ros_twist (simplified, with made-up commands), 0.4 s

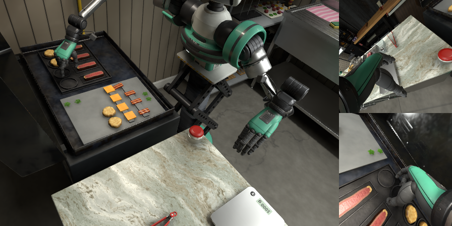R 598 -308 60, 0 0 -100, 93 36 0, 47, tips 15 4 124, 15 90 125, 6 43 74, -10 40 66, -22 40 59. L 322 495 194, 0 0 -100, -100 0 0, 96, tips 15 12 123, 21 -106 124, 4 -106 125, -13 -107 122, -28 -104 102. Base. Camera 943 668 848, -52 -46 -72, -76 64 14

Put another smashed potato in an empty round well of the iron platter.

right_twist: {linear: {x: -0.022, y: 0.223, z: 0.001}, angular: {x: -0.02, y: 0.00, z: 0.19}}
right_gripper: {position: 0.048}
right_thumb: {thumb_x: 0.000, thumb_y: 0.000, thumb_z: 0.000}
right_index: {index_x: 0.000, index_y: 0.000, index_z: 0.000}
right_middle: {middle_x: 0.000, middle_y: 0.000, middle_z: 0.000}
right_ring: {ring_x: 0.000, ring_y: 0.000, ring_z: 0.000}
right_little: {little_x: 0.000, little_y: 0.000, little_z: 0.000}
left_twist: {linear: {x: 0.000, y: 0.000, z: 0.000}, angular: {x: 0.00, y: 0.00, z: 0.00}}
left_gripper: {position: 0.096}
left_thumb: {thumb_x: 0.000, thumb_y: 0.000, thumb_z: 0.000}
left_index: {index_x: 0.000, index_y: 0.000, index_z: 0.000}
left_middle: {middle_x: 0.000, middle_y: 0.000, middle_z: 0.000}
left_ring: {ring_x: 0.000, ring_y: 0.000, ring_z: 0.000}
left_little: {little_x: 0.000, little_y: 0.000, little_z: 0.000}
cmd_vel: {linear: {x: 0.000, y: 0.000}, angular: {z: 0.000}}
